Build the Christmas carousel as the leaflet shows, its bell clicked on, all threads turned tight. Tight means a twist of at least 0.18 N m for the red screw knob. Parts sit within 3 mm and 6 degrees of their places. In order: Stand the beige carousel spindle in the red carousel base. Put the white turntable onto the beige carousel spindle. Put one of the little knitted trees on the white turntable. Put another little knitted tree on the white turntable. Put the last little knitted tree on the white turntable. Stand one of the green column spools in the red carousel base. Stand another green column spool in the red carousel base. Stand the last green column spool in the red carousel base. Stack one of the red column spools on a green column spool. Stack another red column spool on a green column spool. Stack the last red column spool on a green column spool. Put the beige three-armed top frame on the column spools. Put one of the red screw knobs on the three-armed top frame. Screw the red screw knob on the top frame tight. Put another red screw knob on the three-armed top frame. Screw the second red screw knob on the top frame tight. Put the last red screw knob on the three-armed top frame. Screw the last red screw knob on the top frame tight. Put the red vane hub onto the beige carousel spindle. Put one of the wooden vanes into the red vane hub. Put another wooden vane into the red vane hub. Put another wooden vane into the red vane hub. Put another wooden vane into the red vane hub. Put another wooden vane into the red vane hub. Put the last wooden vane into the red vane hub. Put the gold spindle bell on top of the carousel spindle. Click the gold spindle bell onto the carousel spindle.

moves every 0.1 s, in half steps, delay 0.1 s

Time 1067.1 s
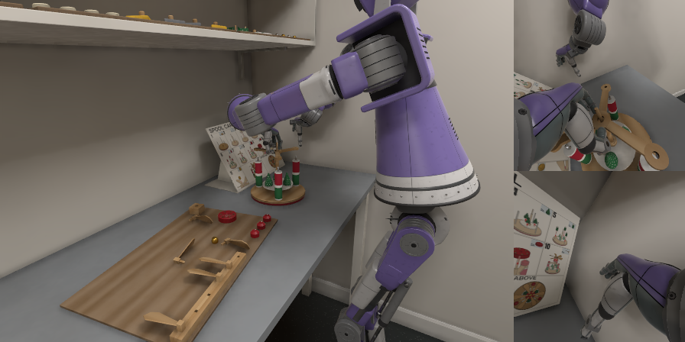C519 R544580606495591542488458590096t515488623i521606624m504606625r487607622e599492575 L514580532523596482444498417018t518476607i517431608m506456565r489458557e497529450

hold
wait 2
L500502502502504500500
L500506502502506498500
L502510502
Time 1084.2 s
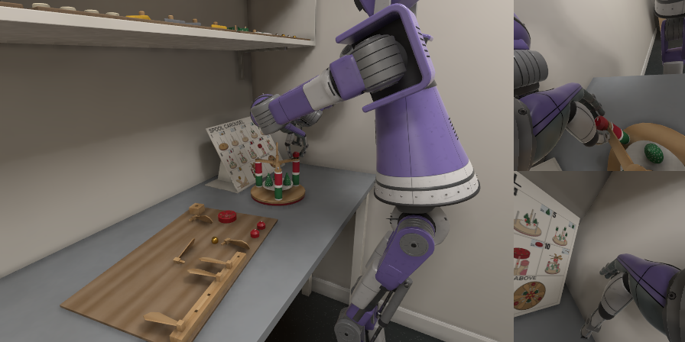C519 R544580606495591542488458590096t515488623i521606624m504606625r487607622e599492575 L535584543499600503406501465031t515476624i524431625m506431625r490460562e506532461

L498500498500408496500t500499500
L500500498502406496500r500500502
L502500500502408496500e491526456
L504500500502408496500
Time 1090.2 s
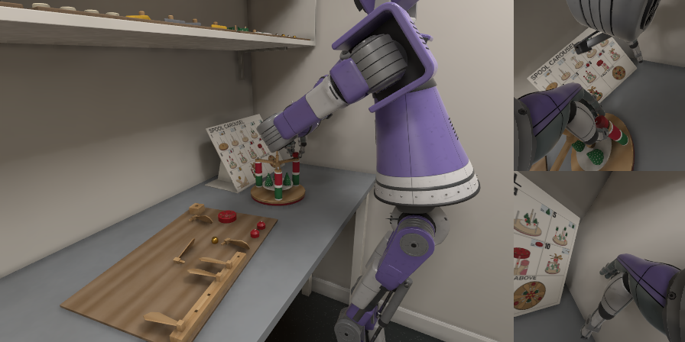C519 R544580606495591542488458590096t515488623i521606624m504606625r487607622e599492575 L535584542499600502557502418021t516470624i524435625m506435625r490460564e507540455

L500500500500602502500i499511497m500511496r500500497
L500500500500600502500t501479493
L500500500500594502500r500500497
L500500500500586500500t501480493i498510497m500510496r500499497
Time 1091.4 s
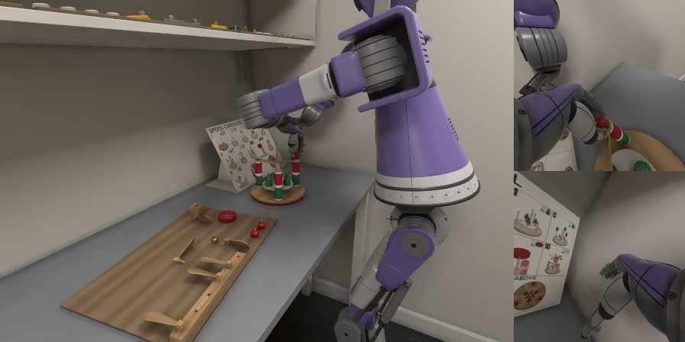C519 R544580606495591542488458590096t515488623i521606624m504606625r487607622e599492575 L535583542500600503432502427021t515471624i523435625m506435625r490457556e498526455

L500500500500478500500t501500500i500499500m500499500r500501501
L500500500500454500500t501501500m500499500e493504480
L500502500500432498500t501501500i500498500m500498500
L502502500500418496500t501502500i500497500m500498500
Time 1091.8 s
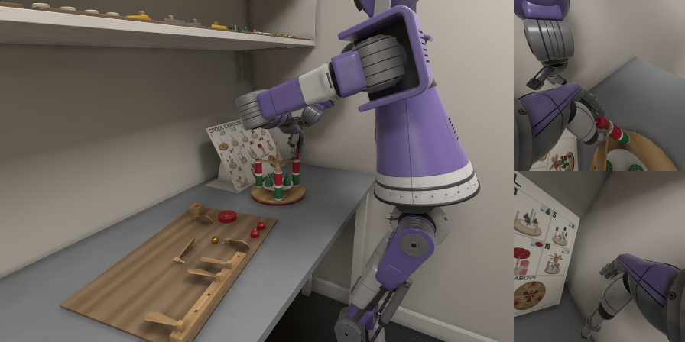C519 R544580606495591542488458590096t515488623i521606624m504606625r487607622e599492575 L535584542499600502460502409025t515473625i523434625m506433625r490458557e497526451

L502500500500412496500
L500498502502404498500i500499500
L500498502502398498500i500501500m500499500
L500500500502396498500t499501500i500501500r500501504
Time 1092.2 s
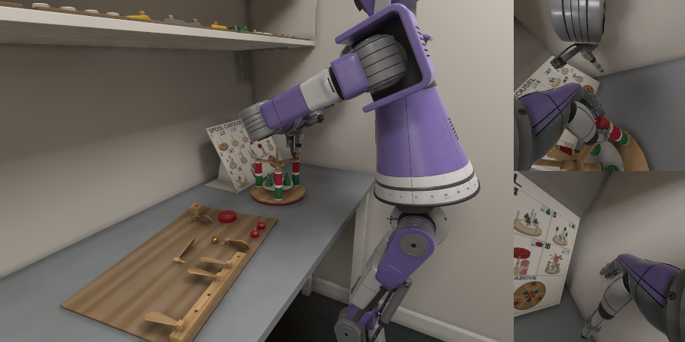C519 R544580606495591542488458590096t515488623i521606624m504606625r487607622e599492575 L535583542501600503528502404028t516475625i524432625m506432626r490458557e502536452

L500500502500394498500i500499500r500501505e564540554
L500500500500408498500r500501506e558516558
L502500500498448500500r500501505
L500500500498484502500r500501504
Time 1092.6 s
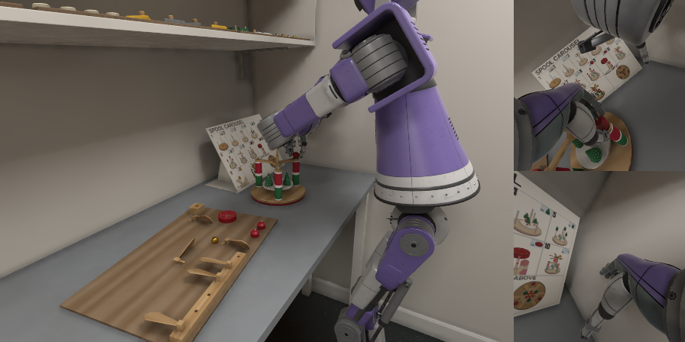C519 R544580606495591542488458590096t515488623i521606624m504606625r487607622e599491575 L535583543501600504579502439030t515476625i524431625m506431626r490460563e513541462

hold
hold
L500500500498504500500t500495500i500503501m500504500r500500501
L500500500500508500500i500504501m500505500
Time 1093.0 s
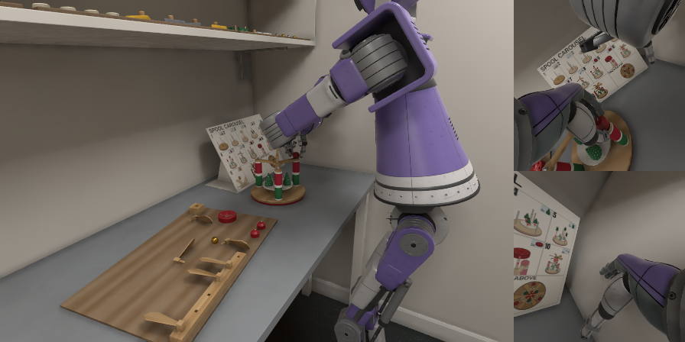C519 R544580606495591542488458590096t515488623i521606624m504606625r487607622e599492575 L535583543500600503579502439029t515475625i524431625m506432626r490460566e513541462

L500500498500514500500i500505500
L500500498500522502500t500493498i500502499m500503499r500500499
L500502500500548502500t501488496i499504498m500505497r500500497
L500502500498576502500e447470459
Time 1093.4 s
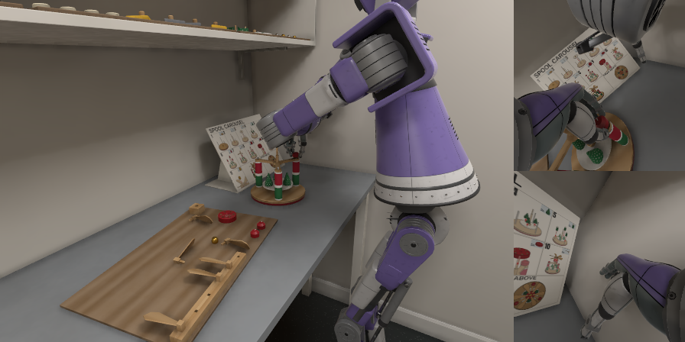C519 R544580606495591542488458590096t515488623i521606624m504606625r487607622e599492575 L535583543499600503564503423022t516471624i524435625m506435625r490460565e509540458

L498500500500586502500t500489497r500500497
L498498500500590502500t500484495i499507498m500507497r500500497
L500500500500592502500t500480493i499509497m500509496
L500500500500590502500t500479493i499510497m500510496r500500497e467444490
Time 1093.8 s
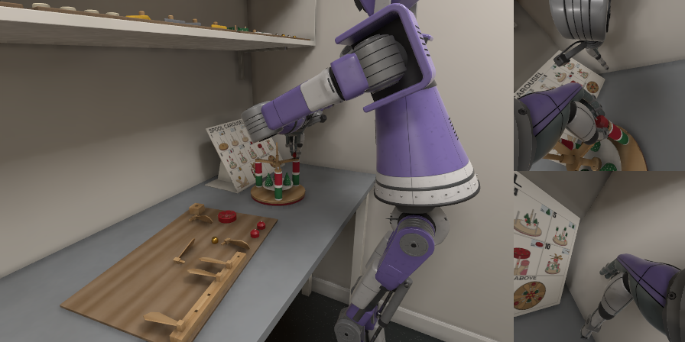C519 R544580606495591542488458590096t515488623i521606624m504606625r487607622e599492575 L535584542499600503502503400020t516470624i523435625m506435624r490460561e499531451

L500500500500582500500r500499497
L500498502500576500500t501478493i499510497m500511496
L500498502500556500500t501479493r500499498
L500498502502524500500t501480493m500510496r500499498
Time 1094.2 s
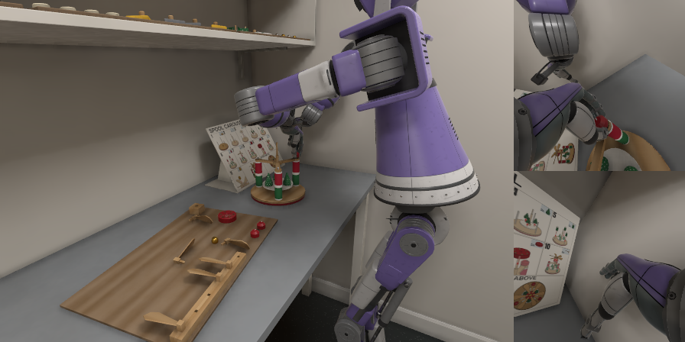C519 R544580606495591542488458590096t515488623i521606624m504606625r487607622e599492575 L535584542499600503451502413020t516470624i524435625m506435625r490459558e496522453

Lt500481494i499508498m500509497
Lt500483495i499507498m500508497r500499499
Lt500485495i499506498r500499499
L502498502500494500500t500492498i499503499m500504499
L502498502500486500500t500499500i499500500m500500499r500501500
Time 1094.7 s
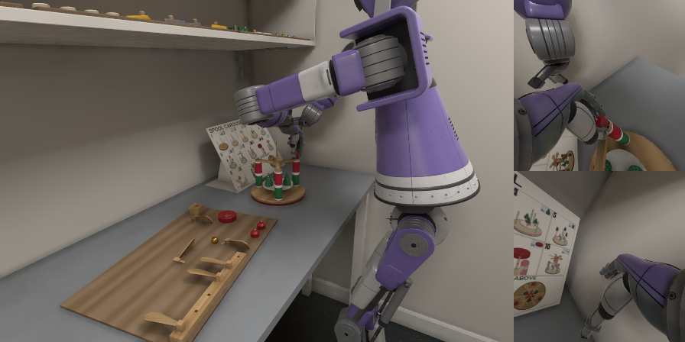C519 R544580606495591542488458590096t515488623i521606624m504606625r487607622e599492575 L535584542500600503449503414021t516471624i524435625m506435625r490458556e496523452

L502500500498464498500t500501500i500499500m500499500r500501501e501522490
L500500500498436498500i500498500m500498500e509544483
L500502500500416498500t501501499i501497500m500498500
L498498500502412498500m500498500
